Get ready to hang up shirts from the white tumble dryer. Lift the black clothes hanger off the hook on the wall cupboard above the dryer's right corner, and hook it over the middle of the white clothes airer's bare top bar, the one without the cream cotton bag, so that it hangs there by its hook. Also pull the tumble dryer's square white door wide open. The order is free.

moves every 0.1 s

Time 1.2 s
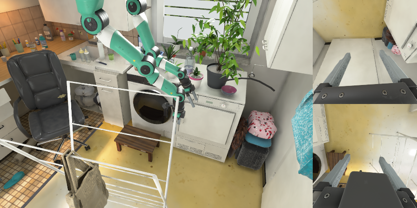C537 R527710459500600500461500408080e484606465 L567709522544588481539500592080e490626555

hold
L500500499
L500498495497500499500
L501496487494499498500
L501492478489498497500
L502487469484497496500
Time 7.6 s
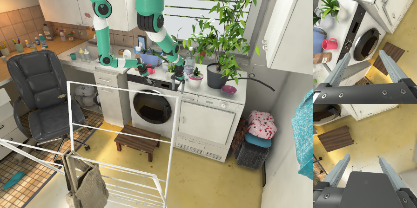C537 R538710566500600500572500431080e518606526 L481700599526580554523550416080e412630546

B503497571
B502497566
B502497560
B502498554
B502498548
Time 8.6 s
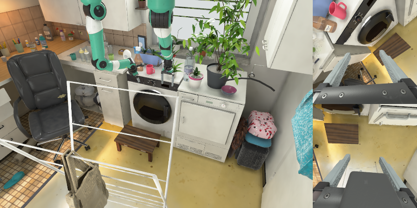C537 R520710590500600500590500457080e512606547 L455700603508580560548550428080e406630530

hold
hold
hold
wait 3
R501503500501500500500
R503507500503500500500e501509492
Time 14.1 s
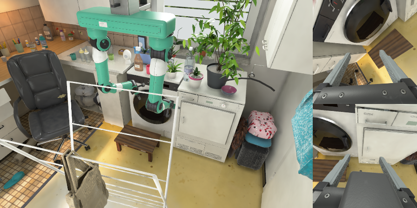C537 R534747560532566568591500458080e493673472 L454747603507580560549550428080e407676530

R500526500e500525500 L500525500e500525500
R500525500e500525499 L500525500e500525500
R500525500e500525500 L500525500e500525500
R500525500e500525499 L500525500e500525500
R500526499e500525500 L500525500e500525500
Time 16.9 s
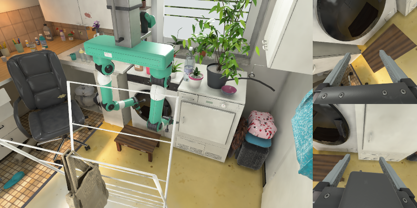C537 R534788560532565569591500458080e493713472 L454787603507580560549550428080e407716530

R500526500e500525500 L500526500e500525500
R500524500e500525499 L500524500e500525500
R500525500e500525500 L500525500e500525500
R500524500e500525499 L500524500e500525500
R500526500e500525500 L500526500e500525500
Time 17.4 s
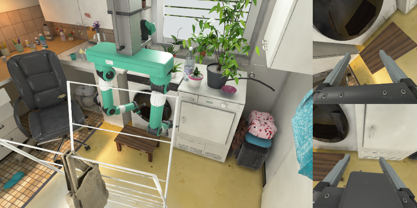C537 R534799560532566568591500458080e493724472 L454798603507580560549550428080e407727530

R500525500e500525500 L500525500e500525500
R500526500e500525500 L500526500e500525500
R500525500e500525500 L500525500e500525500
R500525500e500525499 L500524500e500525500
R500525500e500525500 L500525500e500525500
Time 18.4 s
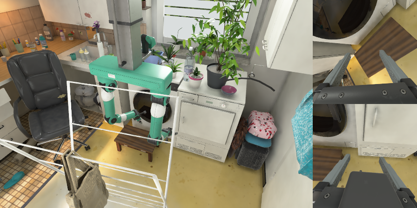C537 R534822560532566568591500458080e493747472 L454821603507580560549550428080e407750530

R500525500e500525499 L500524500e500525500
R500524500e500525499 L500525500e500525500
R500524500e500525499 L500524500e499525500
R500526500e500525500 L500526500e500525500
R500526500e500525500 L500525500e500525500
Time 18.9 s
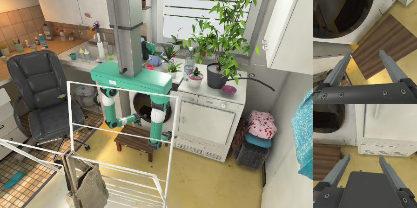C537 R534833560532566568591500458080e493758472 L454832603507580560549550428080e407761530

R500525500e500525500 L500525500e500525500
R500521500e499524498 L500521500e499525499
R500517499e499523496 L500517500e498524498
R500512499e499517497 L500512499e498517499
R500507500e500509498 L500507500e499509499
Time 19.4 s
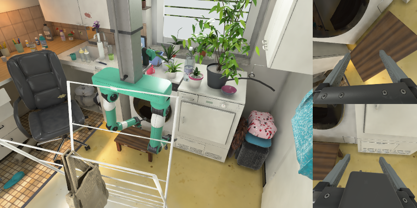C537 R534842560532566568591500458080e492768471 L454841603507580560549550428080e406772529

hold
R500501501
hold
hold
R504498509501504500495
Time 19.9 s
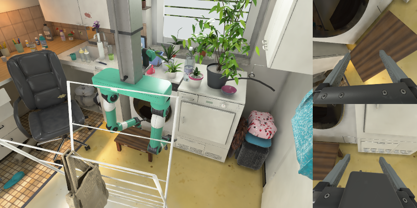C537 R534842560532566568591500458080e493769471 L454841603507580560549550428080e406772529

R509494520502508499487
R516489534503513497500
R521485543504517496479
R524482550505521495500
R526480553506523495491
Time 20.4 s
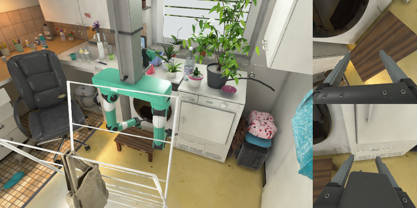C537 R542837576550560562579498438052e500772482 L454841603507580560549550428080e406772529

R526479554507523495500
R525479554506523496496
R522482547505520496500
R517486538504516497500
R511491524503510498500
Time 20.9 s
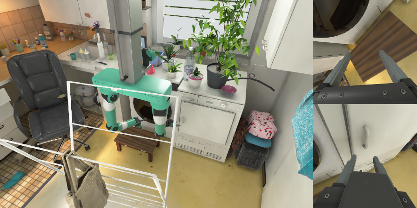C537 R552829597571551548556500417046e504770511 L454841604507580560549550428080e406772529

hold
R502499502500502500500
hold
hold
R501500501500500500479 L500500500
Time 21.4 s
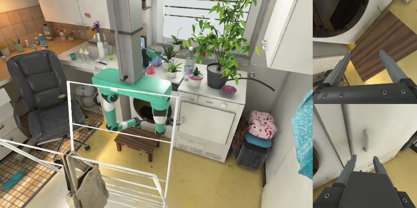C537 R553828599572551547554500416046e504768517 L454842604507580560549550428080e406772529

R506500504500501501500
R514499507499503501500
R522499511498505502500
R526499514498506502500
R525499513498506503500
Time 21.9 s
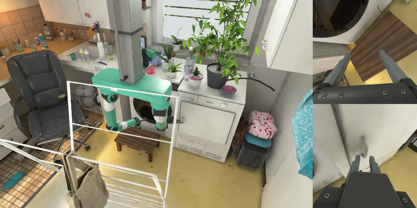C537 R561828603574553541549500413025e506765524 L454841603507580560549550428080e406772529

R521500510499506503500
R516500506499505502500
R511500504499503501500
R506500502
R504500502500501501475
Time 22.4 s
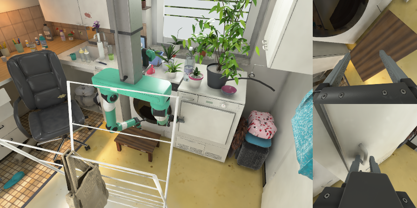C537 R566828605575556537544500410025e510760533 L454842603507580560549550428080e406772529

hold
R504500502
hold
hold
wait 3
R501500498
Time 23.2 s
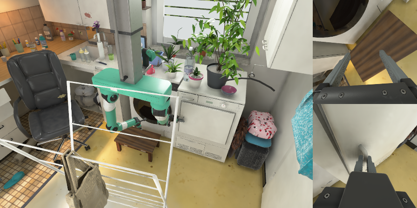C537 R566828605575556536544500410010e510759534 L454842603507580560549550428080e406772529

R500500495501499500500
R499500492
R499500490501499500500
R498500488501499500500
R497500486
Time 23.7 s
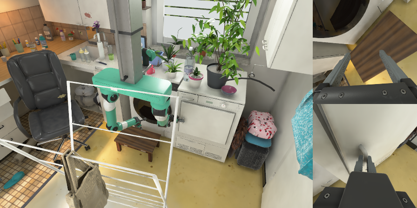C537 R566828605574556537545500411010e510762530 L454841605507580560549550428080e406772529

R497500483501500500500
R496500481
R495500479501500500500
R495500476
R494500472
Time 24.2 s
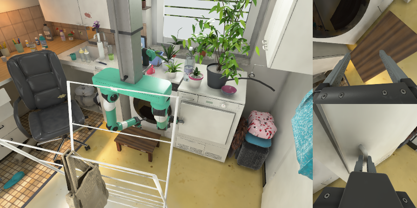C537 R565828601573556539547500412010e508766523 L454841604507580560549550428080e406772529

R494500468500500501500
R494500461500499502500
R494500455500498502500
R495501448500498502500
R496501443500498503500
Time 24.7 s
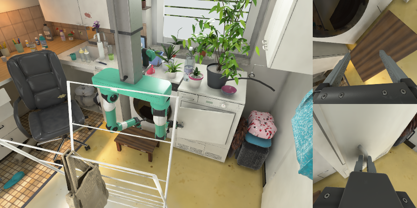C537 R561828584571557541551499414010e505772502 L454842604507580560549550428080e406772529

R499501440500497503500
R501501439500497503500
R504501439500497503500
R507502441499498503500
R508502449499499503500
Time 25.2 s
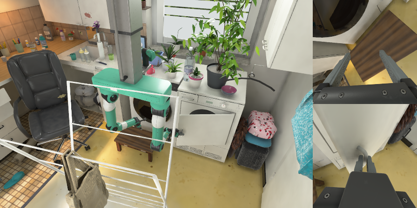C537 R560828558567558546557499418010e496771477 L454842603507580560549550428080e406772529

R508501461500500503500
R506501478
R504501491
hold
hold
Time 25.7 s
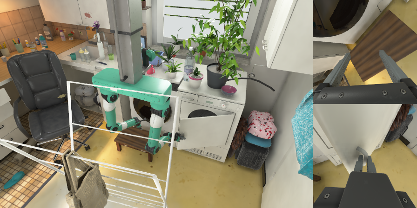C537 R561828547566559546558499418010e489769472 L454842603507580560549550428080e406772529

hold
R502501500500501502510
hold
hold
R500501501501500501500
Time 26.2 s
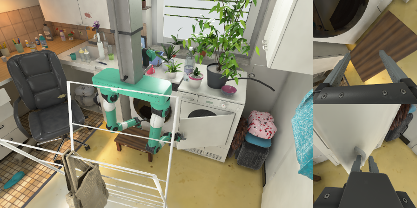C537 R562828547566560546557500418020e489769472 L454842603507580560549550428080e406772529

R499501500501500501496
R495501496
R488501491500501501500
R476503486500500501504
R465507486500499500495
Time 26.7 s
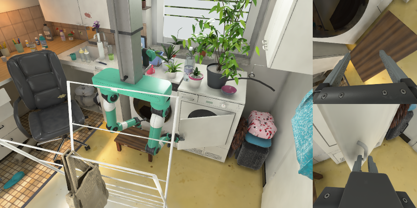C537 R556829544565561546557501418020e489768468 L454842603507580560549550428080e406772529

R456514498500494500500
R455522516500490500488
R462526536501489500500
R473527550501492500495
R488524557501497499500
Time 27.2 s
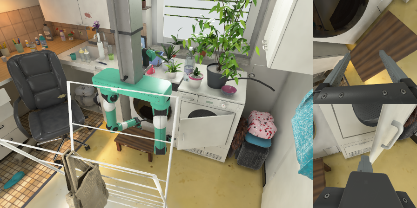C537 R540839555560559554566501425000e502769468 L454842603507580560549550428080e406772529

R504520555501502499500
R526513538501510500500
R541506515500515500500
R541500489500516501500
R530498472499513501500
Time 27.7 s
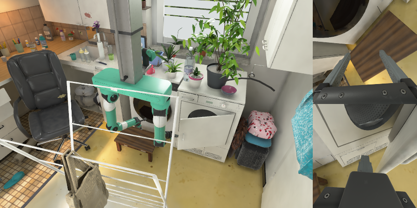C537 R553843566568558544554502416000e502773489 L454841604507580560549550428080e406772529

R518496462499510501500
R512495459499509501500
R511493457499509501500
R513492454499509501500
R515490450499510502500
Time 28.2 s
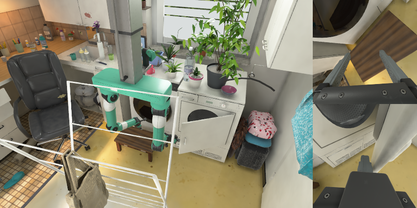C537 R558840547572561534541501409000e499771478 L454842603507580560549550428080e406772529

R517488446499512502500
R520484443499514502500
R523482441499515502500
R526479439499517502500
R528477437499518502500
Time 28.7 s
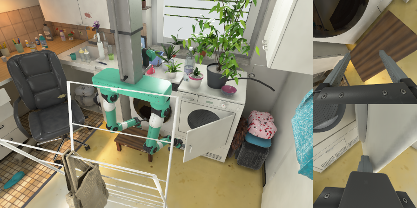C537 R568833521575564517521502402000e485767471 L454842603507580560549550428080e406772529

R532476437499518501500
R535475439500517500500
R539474441500517499500
R543473443499516499500
R547473447499513499500
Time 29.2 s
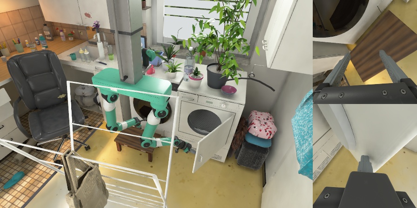C537 R583822495576565498496502400000e476768487 L454842603507580560549550428080e406772529

R551473451499511498500
R554473455499509497500
R555474459499508497500
R558472467499507497500
R561471475499505496500
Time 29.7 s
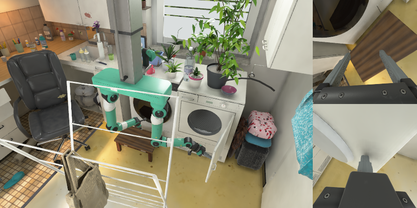C537 R607810477578562488484502401000e496772492 L454842603507580560549550428080e406772529

R564470485498504495500
R565470492499502494500
R565470499499501495500
R563471504499500495500
R560473511499498495500
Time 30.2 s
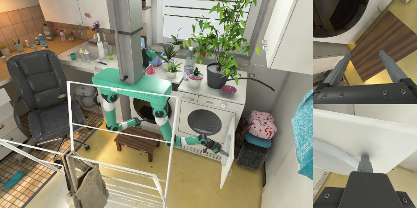C537 R636797474582556485481501402000e523770490 L454842603507580560549550428080e406772529

R556474517499497496500
R553476521500495496500
R550478523500495497500
R546482524500495497500
R541485525500495498500
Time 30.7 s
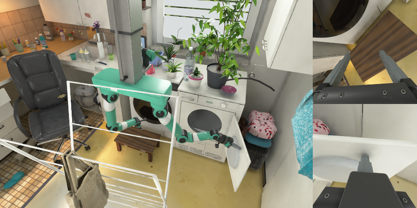C537 R659788483585551490488501401000e543761490 L454842603507580560549550428080e406772529

R536489525500496499500
R532492525500496499500
R531493524500496499500
R529493524500495499500
R525494520500496499500
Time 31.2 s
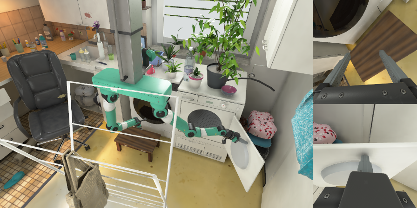C537 R673784493587550495494501400000e557749494 L454842603507580560549550428080e406772529

R519495516
R511498509500498500500
R504499504
hold
hold
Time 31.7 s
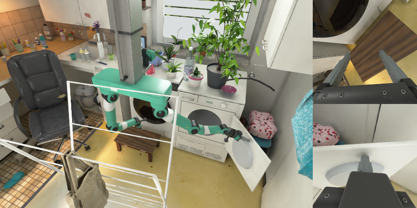C537 R677783496587549497496501400000e563743495 L454842603507580560549550428080e406772529

hold
R489498496500500499516
R476496491499500499540
R458494484499500498540
R448492481499500496540
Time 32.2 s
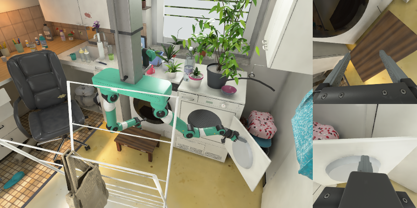C537 R668781493588548497496501400000e555752494 L454842603507580560549550428080e406772529

R443489481499500490540
R442485484499501483540
R442478488499501475540
R440471492499501470530
R438464494499500468500
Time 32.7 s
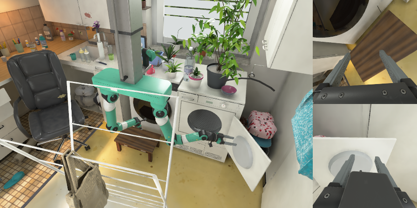C537 R642772487598519496496500400056e524769491 L454842603507580560549550428080e406772529

R435459495499501469500
R434456496499501471500
R434454498499501473500
R435453499499500475500
R435452499499501476500
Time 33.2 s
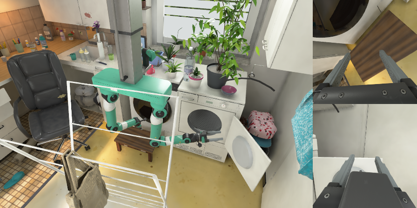C537 R613753486598479495495500400056e494772492 L454842603507580560549550428080e406772529

R435452498499501477500
R435451498499502478500
R435451499499502478500
R436450500499501479500
R436451501498501479500
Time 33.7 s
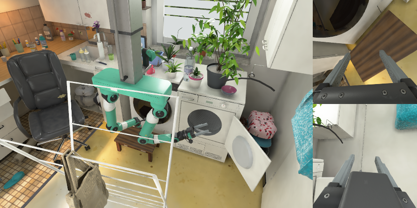C537 R584732486587450494493501400056e472766494 L454842603507580560549550428080e406772529

R436450501498501480500
R436450502499501480500
R437451502499501481500
R446459502499501483500
R459469501499501487500
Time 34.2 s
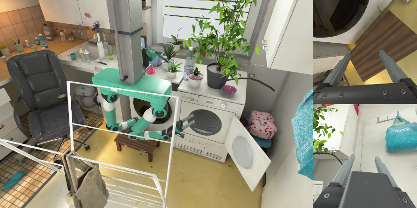C537 R558712487571429494492500400056e455756495 L454842603507580560549550428080e406772529

R476482501
R489491500500500495500
hold
hold
hold
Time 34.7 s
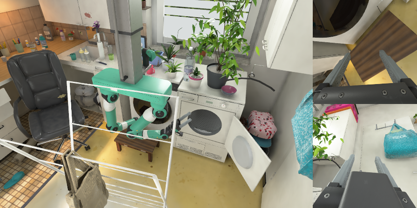C537 R553708487566425494492501400056e452753496 L454842603507580560549550428080e406772529

R500499500 L500499500
R500496500e500497499 L500496500e500496500
R500492500e500492499 L500492500e500492500
R500487500e500486499 L500487500e500486500
R500482500e500481500 L500483500e500481500
R500477500e500477500 L500478500e500477500
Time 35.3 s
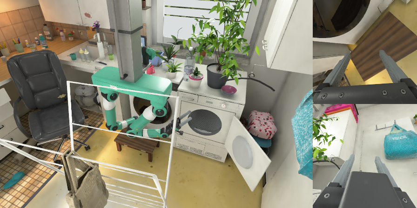C537 R553704487566425494492501400056e452749496 L454837603507580560549550428080e406768529

R500473500e500475500 L500473500e500475500
R501470500e500474500 L500469500e499474499
R500469500e500474500 L500468500e499474499
R500471500e500474500 L500471500e499474499
R500474500e499474500 L500474500e500475500
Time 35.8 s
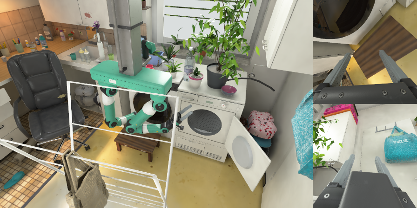C537 R553691487566425494492501400056e452738496 L454824603507580560549550428080e406757529

R500475500e500474500 L500475500e500475500
R500475500e500474500 L500475500e500475500
R500474500e500474500 L500474500e500475500
R500475500e500474500 L500475500e500475500
R500474500e500474500 L500474500e500475500
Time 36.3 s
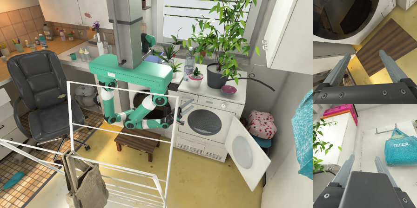C537 R553680487566425494492501400056e452727496 L454813603507580560549550428080e406745529

R500475500e500474500 L500475500e500475500
R500474500e500474500 L500474500e500475500
R500475500e500474500 L500475500e500475500
R500476500e500474500 L500476500e500475500
R500475500e500474500 L500475500e500475500
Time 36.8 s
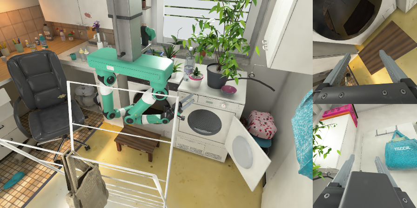C537 R553668487566425494492501400056e452715496 L454802603507580560549550428080e406734529

R500475500e500474500 L500475500e500475500
R500474500e500474500 L500474500e500475500
R500474500e500474500 L500474500e500475500
R500475500e500474500 L500475500e500475500
R500475500e500475500 L500475500e500475500
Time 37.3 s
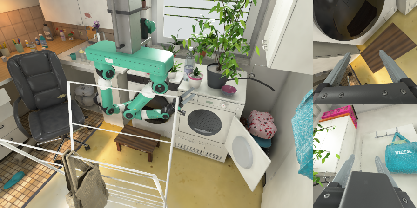C537 R553657487566425494492501400056e452704496 L454790603507580560549550428080e406723529

R500476500e500475500 L500476500e500475500
R500474500e500475500 L500474501e500475500
R500475500e500475500 L500475500e500475500
R500475500e500475500 L500475500e500475500
R500476500e500475500 L500475500e500475500
